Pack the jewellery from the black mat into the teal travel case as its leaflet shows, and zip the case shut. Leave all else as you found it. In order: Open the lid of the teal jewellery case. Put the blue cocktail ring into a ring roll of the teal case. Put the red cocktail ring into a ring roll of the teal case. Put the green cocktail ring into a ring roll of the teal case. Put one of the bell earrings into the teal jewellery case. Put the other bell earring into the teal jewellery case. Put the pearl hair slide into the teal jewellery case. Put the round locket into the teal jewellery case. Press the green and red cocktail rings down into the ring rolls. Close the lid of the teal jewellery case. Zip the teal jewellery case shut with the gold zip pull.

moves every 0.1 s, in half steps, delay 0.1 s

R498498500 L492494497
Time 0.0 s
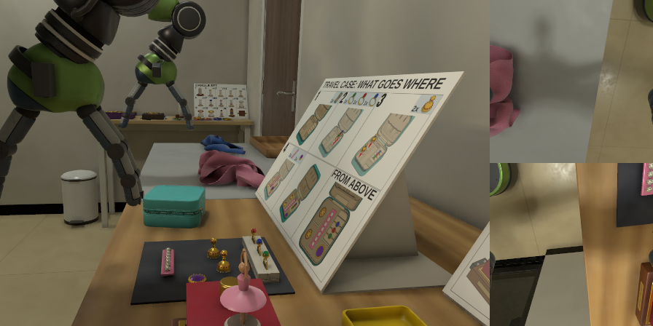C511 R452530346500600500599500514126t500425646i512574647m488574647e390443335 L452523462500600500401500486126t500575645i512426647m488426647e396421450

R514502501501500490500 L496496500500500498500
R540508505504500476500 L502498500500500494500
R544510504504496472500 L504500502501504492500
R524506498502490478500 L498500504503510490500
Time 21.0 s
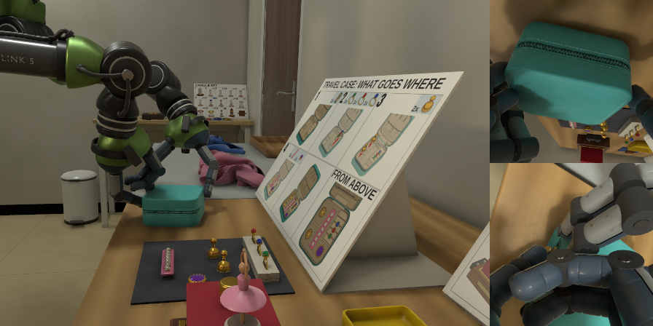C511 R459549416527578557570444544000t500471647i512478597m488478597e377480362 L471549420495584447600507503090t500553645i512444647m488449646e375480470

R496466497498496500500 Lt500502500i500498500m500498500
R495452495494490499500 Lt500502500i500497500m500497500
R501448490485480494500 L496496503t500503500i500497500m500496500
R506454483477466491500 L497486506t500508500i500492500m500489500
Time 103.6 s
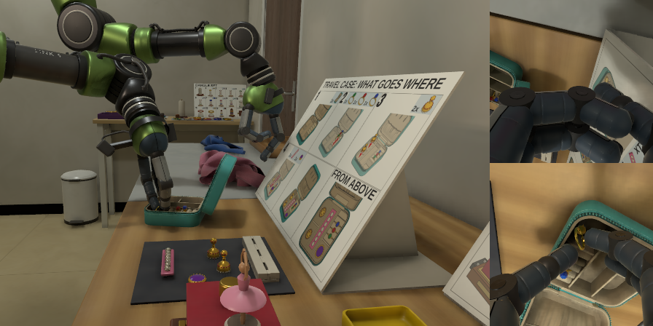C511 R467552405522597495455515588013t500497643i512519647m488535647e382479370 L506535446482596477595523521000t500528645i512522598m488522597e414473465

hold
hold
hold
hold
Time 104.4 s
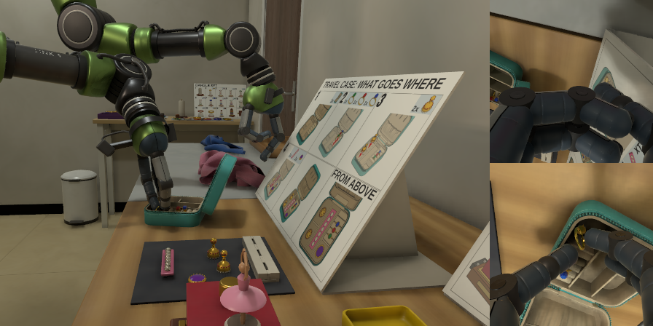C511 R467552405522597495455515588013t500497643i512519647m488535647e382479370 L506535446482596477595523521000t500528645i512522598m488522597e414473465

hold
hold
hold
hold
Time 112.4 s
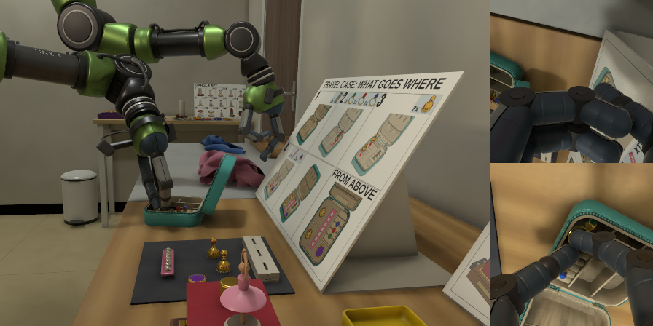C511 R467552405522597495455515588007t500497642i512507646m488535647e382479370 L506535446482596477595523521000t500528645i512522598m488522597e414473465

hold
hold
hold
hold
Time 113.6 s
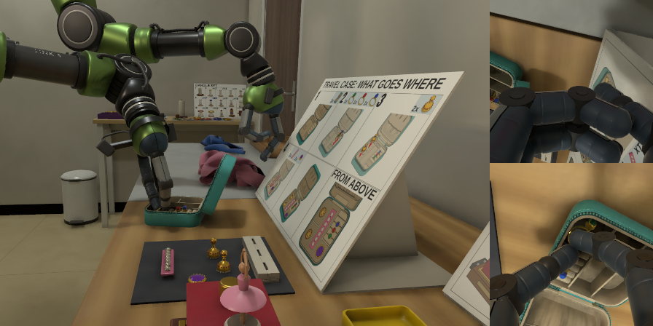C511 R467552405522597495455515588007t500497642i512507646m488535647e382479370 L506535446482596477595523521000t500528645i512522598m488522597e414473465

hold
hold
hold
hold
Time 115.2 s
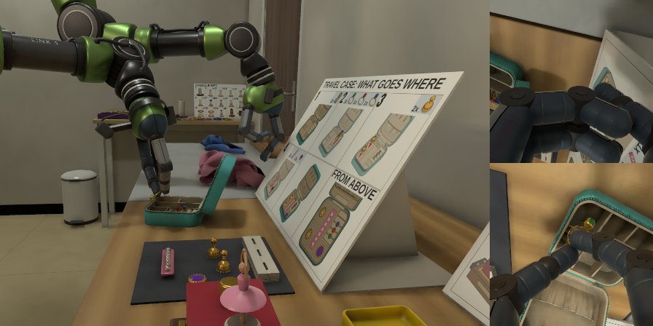C511 R467544405522597495455515588007t500497642i512507646m488535647e381479369 L506535446482596477595523521000t500528645i512522598m488522597e414473465

hold
R498494498
hold
R498498500
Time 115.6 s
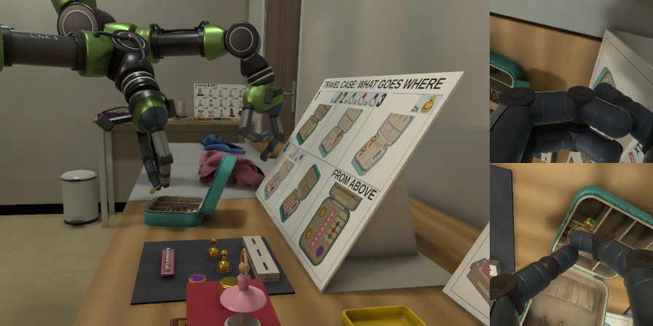C511 R467541405522597495455515588007t500497642i512507646m488535647e381479368 L506535446482596477595523521000t500528645i512522598m488522597e414473465

hold
hold
hold
hold
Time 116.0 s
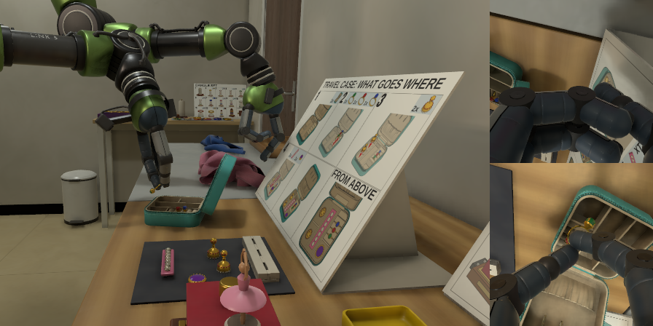C511 R467541405522597495455515588007t500497642i512507646m488535647e381479368 L506535446482596477595523521000t500528645i512522598m488522597e414473465

hold
hold
hold
hold
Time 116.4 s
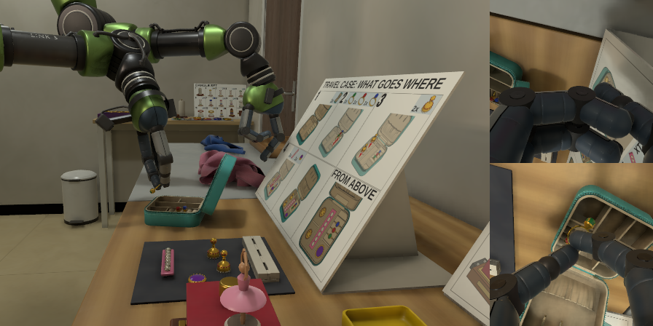C511 R467541405522597495455515588007t500497642i512507646m488535647e381479368 L506535446482596477595523521000t500528645i512522598m488522597e414473465

hold
hold
hold
hold
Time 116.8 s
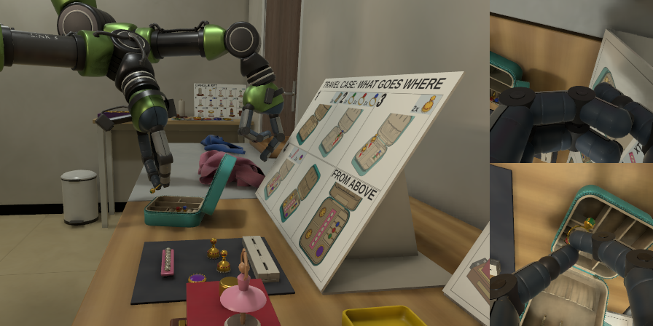C511 R467541405522597495455515588007t500497642i512507646m488535647e381479368 L506535446482596477595523521000t500528645i512522598m488522597e414473465

hold
hold
hold
hold
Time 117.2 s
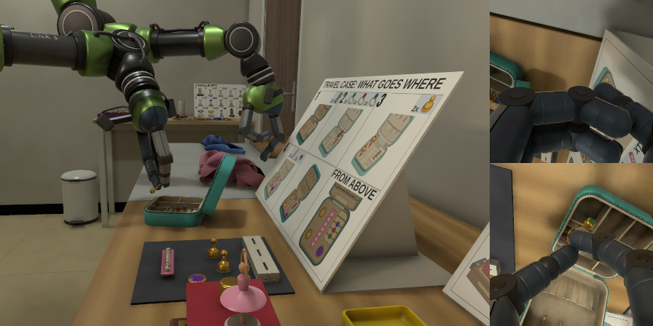C511 R467541405522597495455515588007t500497642i512507646m488535647e381479368 L506535446482596477595523521000t500528645i512522598m488522597e414473465

hold
hold
hold
hold
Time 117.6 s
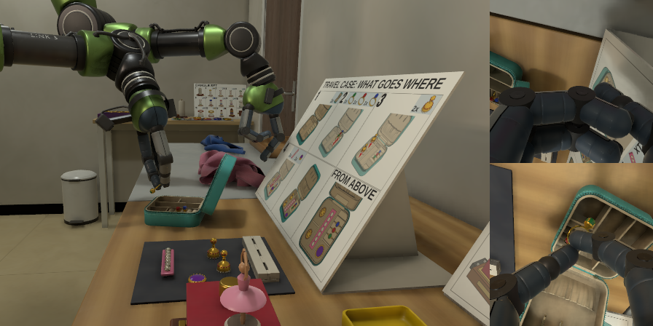C511 R467541405522597495455515588007t500497642i512507646m488535647e381479368 L506535446482596477595523521000t500528645i512522598m488522597e414473465

hold
hold
hold
hold
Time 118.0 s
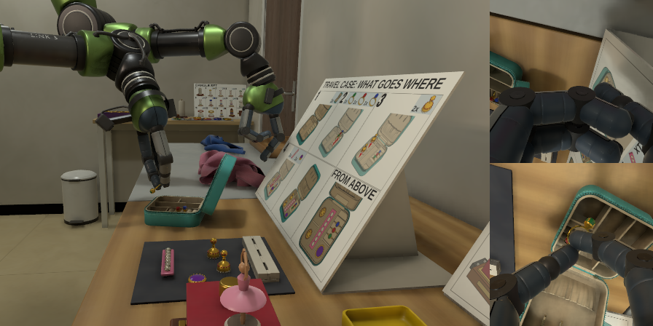C511 R467541405522597495455515588007t500497642i512507646m488535647e381479368 L506535446482596477595523521000t500528645i512522598m488522597e414473465

hold
hold
hold
hold
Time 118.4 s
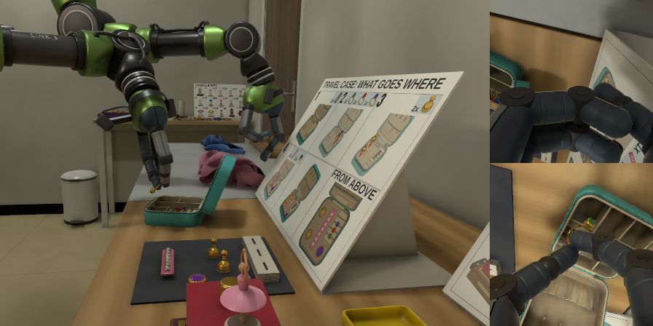C511 R467541405522597495455515588007t500497642i512507646m488535647e381479368 L506535446482596477595523521000t500528645i512522598m488522597e414473465

hold
hold
hold
hold
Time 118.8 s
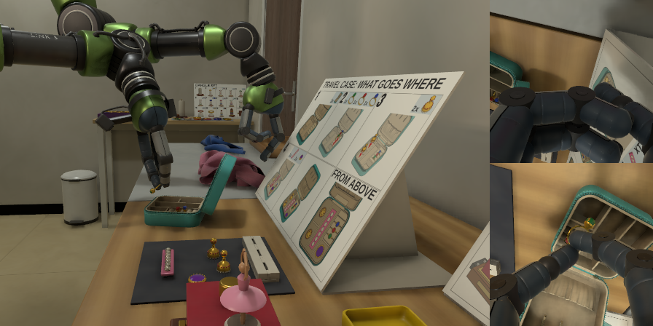C511 R467541405522597495455515588007t500497642i512507646m488535647e381479368 L506535446482596477595523521000t500528645i512522598m488522597e414473465

hold
hold
hold
hold
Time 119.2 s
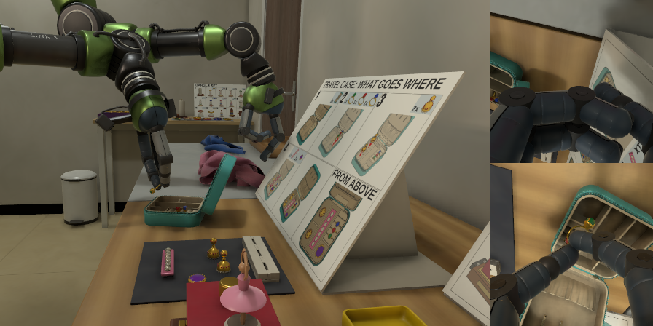C511 R467541405522597495455515588007t500497642i512507646m488535647e381479368 L506535446482596477595523521000t500528645i512522598m488522597e414473465

hold
hold
hold
R499496496504500503500 L484494502497500496500t500499500i500498509m500498509
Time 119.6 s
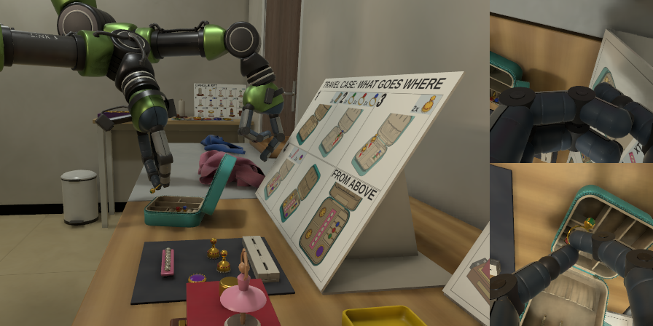C511 R467541405522597495455515588007t500497642i512507646m488535647e381479368 L506535446482596477595523521000t500528645i512522598m488522597e414473465

R503494492507502509500 L469488506497500490500t500495500i500466547m500466547
R506490483514506516500 L439482512491498481500i500461548m500461548
R509486475519508524500 L415474513488498471500t500495500
R512482468524510531500 L395468512483498464500t500495500
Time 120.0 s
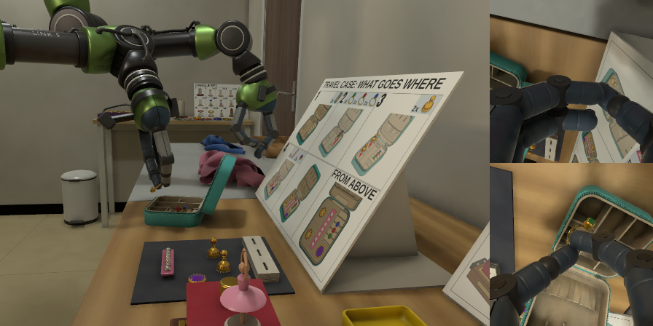C511 R468541404518598499456509589007t500497642i512507646m488535647e381479368 L502534447486596475596519520004t500524645i512503635m488503634e406476467

R515482464529510535500 L383466503482498458500t500499500i500493502m500493503
R515486464529510536500 L381468484480498454500t500497499i500501500m500501500
R516490466529510536500 L384474461480498452500t500498500i500499500m500499501
R514496470529512536500 L389478440477496451500t500497500i500501500m500501500
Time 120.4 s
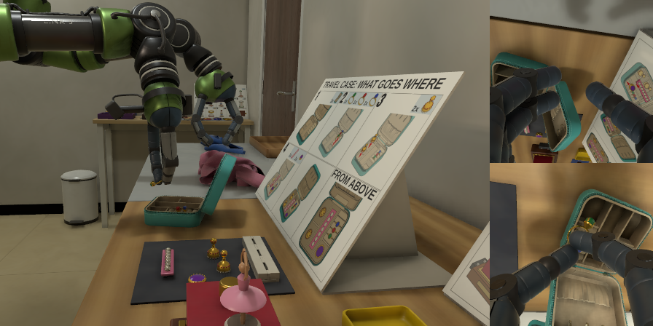C511 R470538398496599516462483591007t500497642i512507646m488535647e388478368 L482528447513592464598495521019t500520645i512484646m488484646e367479471

R512500472529512535500 L398482431478496453500t500495499i500503499m500503499
R509502479524510529500 L421488438481498460500t500500501i500499500m500499500
R506500485517506520500 L447494449486500470500
R505500489512504515500 L466500458489500477500t500502501i500497501
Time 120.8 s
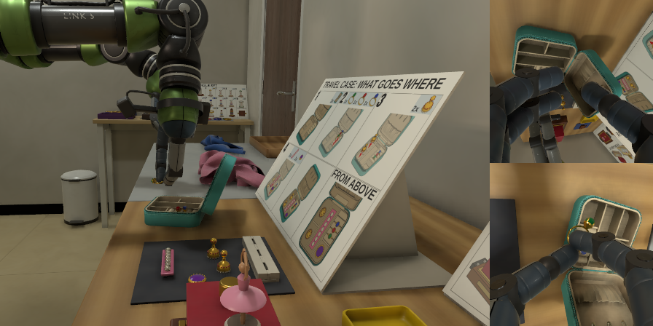C511 R472538394479592533474462589007t500497642i512507646m488535647e397476367 L466525437536581455593473525015t500517645i512485646m488485646e345474478

R503502490510504513500 L473502463489500481500
R503502492510504513500 L473502465492498483500
R503502490510504513500 L473502463492500483500
R503500492511504511500 L479504460492500483500
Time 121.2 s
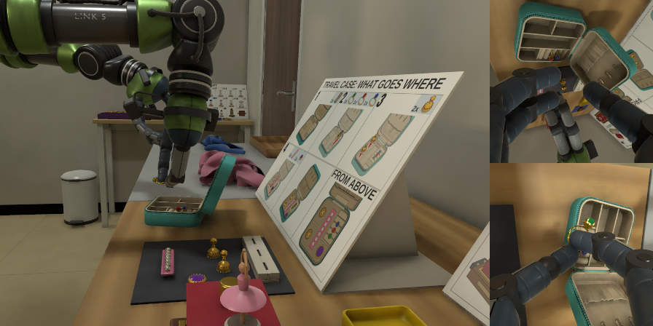C511 R472539392472588539479455587007t500497642i512507646m488535647e401475366 L462526431545575451589464527019t500519646i512483647m488483646e342472484

R503500492510504511500 L485506460492500483500
R501500492510504511500 L487508459492500483500
R501502492510504513500 L491506461491500481500
R503502492510504513500 L491506461491500481500
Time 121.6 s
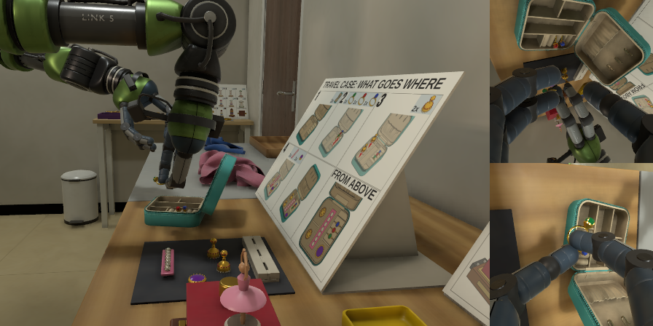C511 R473539391468583545484448584007t500497642i512507646m488535647e404473365 L459527424552568448585457529019t500519646i512483647m488483646e345471490

R503502492510504513500 L491506459491498481500
R504502485515504518500 L490512439488498473500
R508504481522508525500 L488520413483498462500
R509506477526510531500 L493524400483500460500
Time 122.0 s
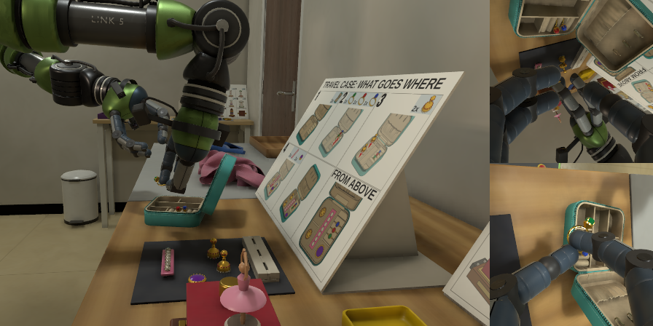C511 R473539390461576552492441580007t500497642i512507646m488535647e411471364 L458529416561557445579448533019t500519646i512483647m488483646e354473494

R509506477526510531500 L499524403483500466500
R508504481522508525500 L512520424489500477500
R502502486515506518500 L519518447494500487500
R499500492510504511500 L520514467497500494500
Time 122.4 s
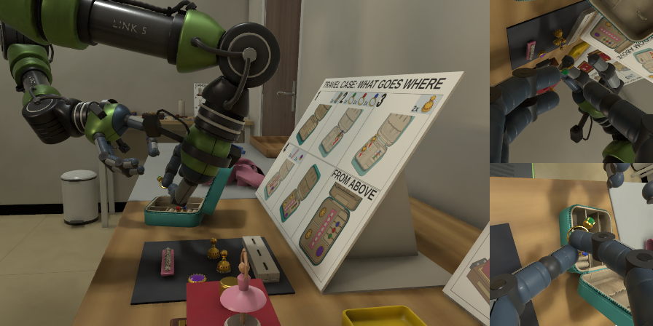C511 R475540386452560565507430571007t500497642i512507646m488535647e422464361 L459533400571540441567437538019t500519646i512483647m488483646e367478486

L516510482
L509506491
hold
hold
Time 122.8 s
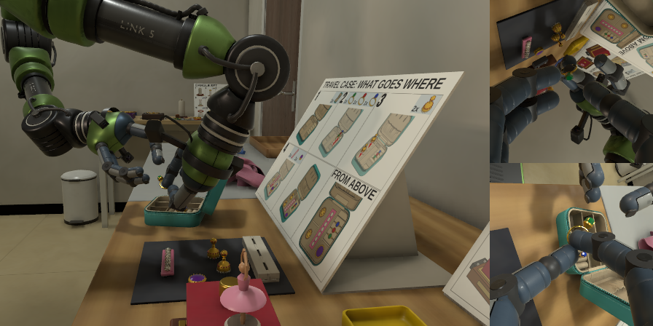C511 R475540386451556567511428568007t500497642i512507646m488535647e424463360 L462535397571538441567436539019t500519646i512483647m488483646e369479483

hold
hold
R498498500
hold
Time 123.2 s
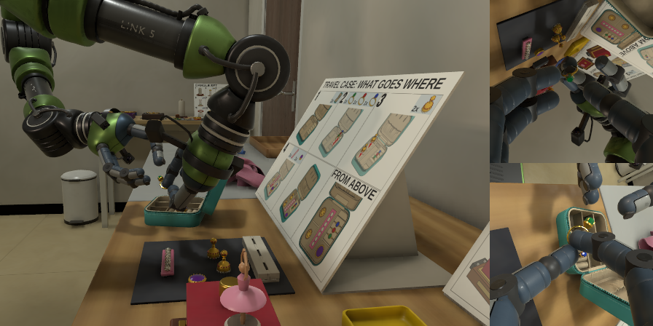C511 R475540386451556567511428568007t500497642i512507646m488535647e424463360 L462535397571538441567436539019t500519646i512483647m488483646e369479483

hold
hold
hold
hold
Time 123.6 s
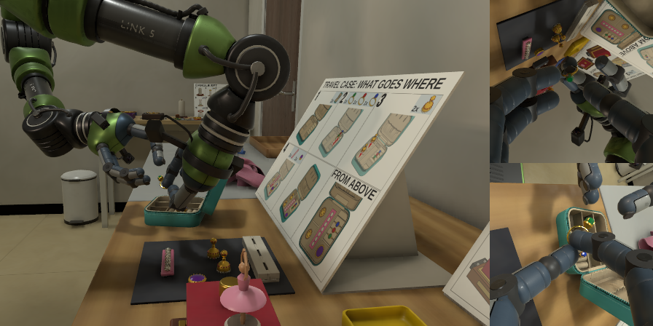C511 R475540386451556567511428568007t500497642i512507646m488535647e424463360 L462535397571538441567436539019t500519646i512483647m488483646e369479483

hold
hold
hold
hold
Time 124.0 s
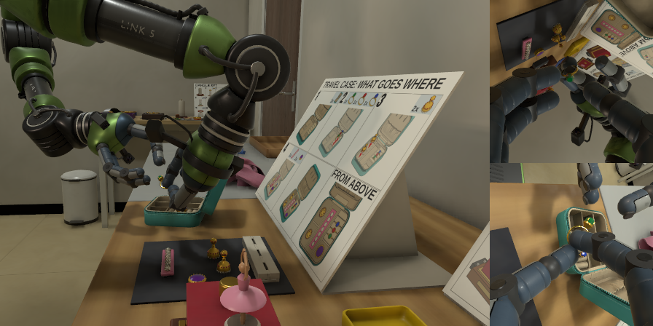C511 R475540386451556567511428568007t500497642i512507646m488535647e424463360 L462535397571538441567436539019t500519646i512483647m488483646e369479483

hold
hold
hold
hold
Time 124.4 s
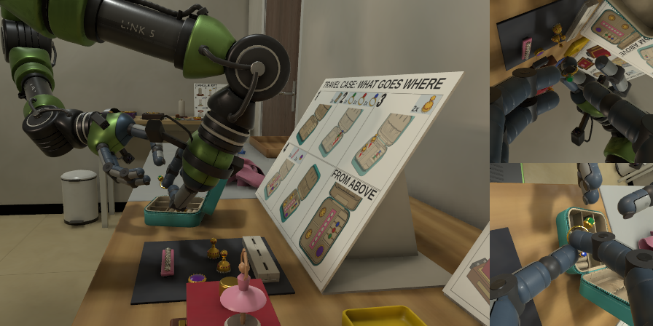C511 R475540386451556567511428568007t500497642i512507646m488535647e424463360 L462535397571538441567436539019t500519646i512483647m488483646e369479483

L501502496500500502500
L507504493503498504500
L515506488503494508500
L518508483503492510500
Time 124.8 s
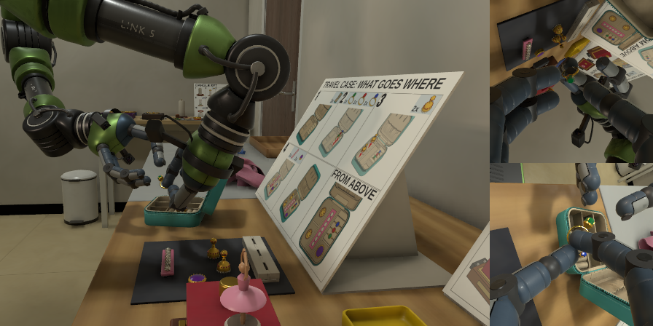C511 R475540386451556567511428568007t500497642i512507646m488535647e424463360 L463535396571539441567437539019t500519646i512483647m488483646e369479482

L518510482503492510500
L516510484503494508500
L512508486
L509506491
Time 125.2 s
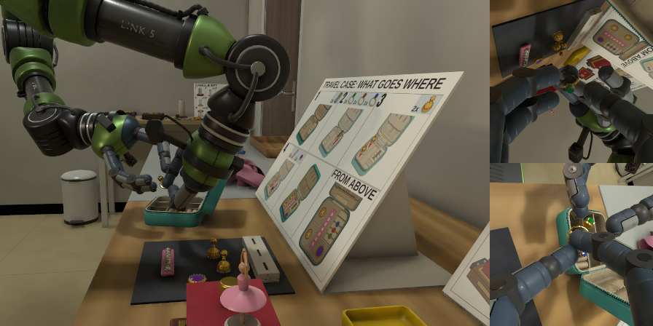C511 R475540386451556567511428568007t500497642i512507646m488535647e424463360 L467537393571544445569440541019t500519646i512483647m488483646e373479478

L507504493
hold
L502502498
hold
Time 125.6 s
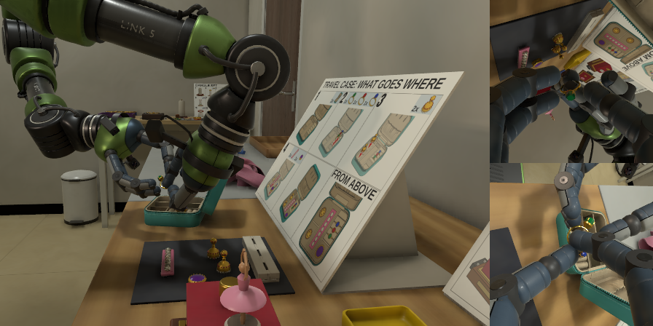C511 R475540386451556567511428568007t500497642i512507646m488535647e424463360 L468538392571545446569440541019t500519646i512483647m488483646e374480476

hold
hold
hold
hold
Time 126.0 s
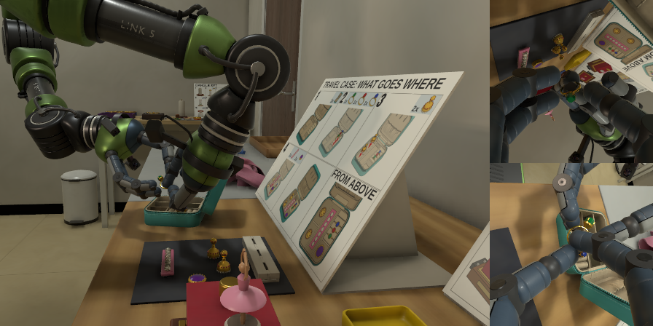C511 R475540386451556567511428568007t500497642i512507646m488535647e424463360 L468538392571545446569440541019t500519646i512483647m488483646e374480476

hold
hold
hold
hold
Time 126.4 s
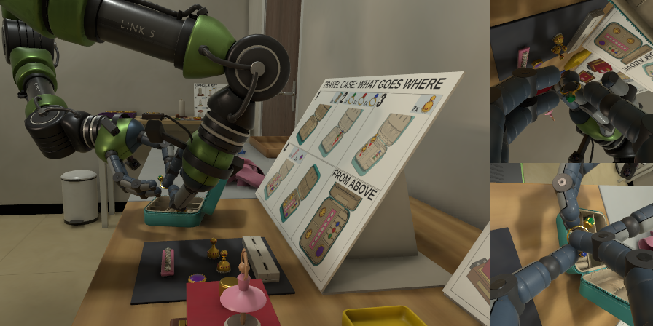C511 R475540386451556567511428568007t500497642i512507646m488535647e424463360 L468538392571545446569440541019t500519646i512483647m488483646e374480476

hold
hold
hold
hold
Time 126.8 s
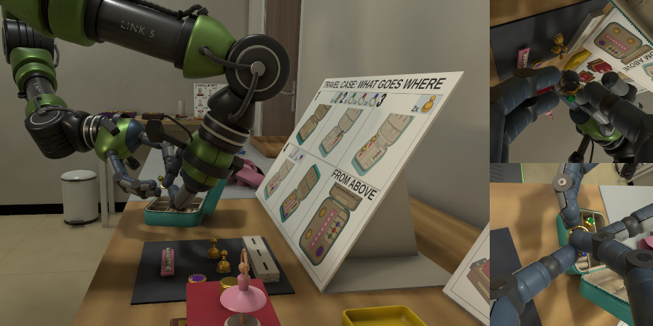C511 R475540386451556567511428568007t500497642i512507646m488535647e424463360 L468538392571545446569440541019t500519646i512483647m488483646e374480476

hold
hold
hold
hold
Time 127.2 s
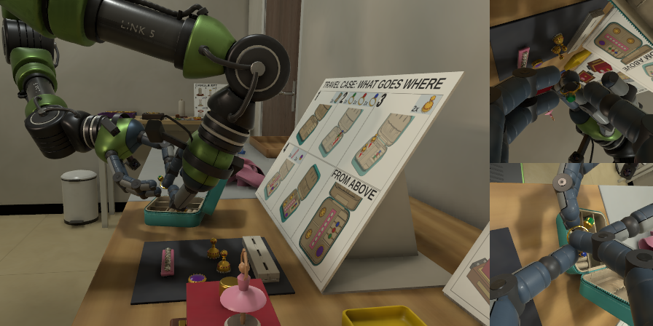C511 R475540386451556567511428568007t500497642i512507646m488535647e424463360 L468538392571545446569440541019t500519646i512483647m488483646e374480476

hold
hold
hold
hold
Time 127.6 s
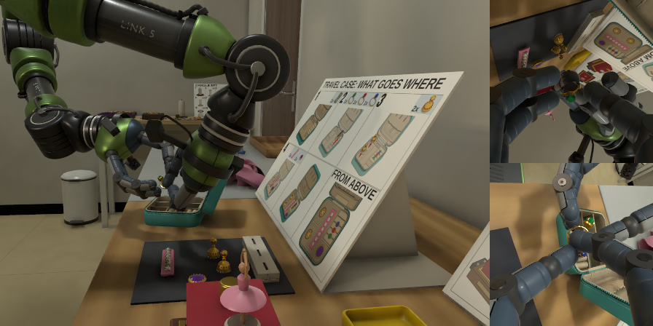C511 R475540386451556567511428568007t500497642i512507646m488535647e424463360 L468538392571545446569440541019t500519646i512483647m488483646e374480476

hold
hold
hold
hold
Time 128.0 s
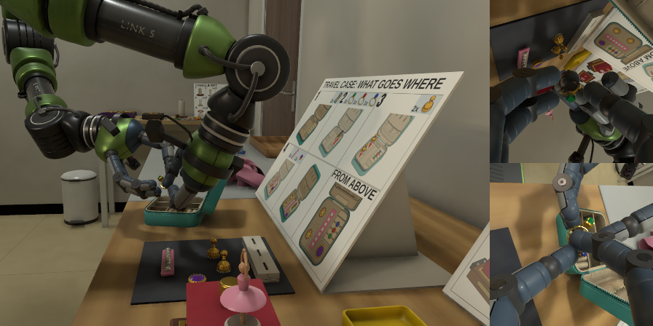C511 R475540386451556567511428568007t500497642i512507646m488535647e424463360 L468538392571545446569440541019t500519646i512483647m488483646e374480476

hold
hold
hold
hold
